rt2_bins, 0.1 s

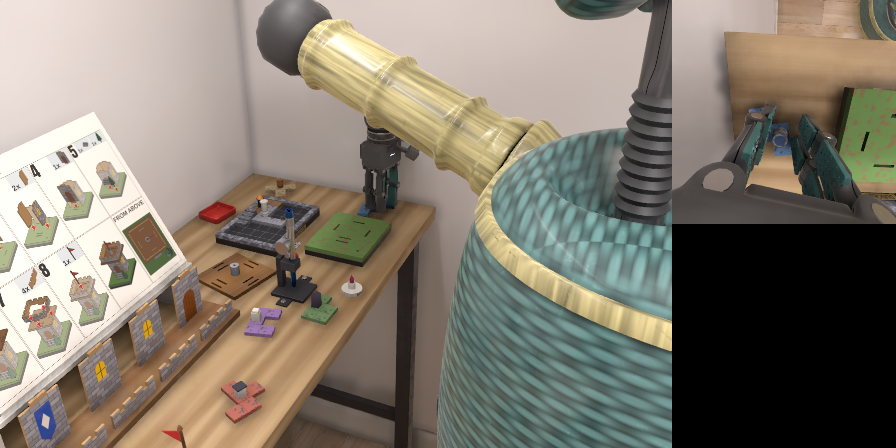R 594 -743 852, 0 0 -100, 22 98 0, 33. Base. Camera 43 556 1574, 40 -78 -49, -90 -44 -3

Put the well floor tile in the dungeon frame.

0 128 128 128 128 128 128 194 128 128 128
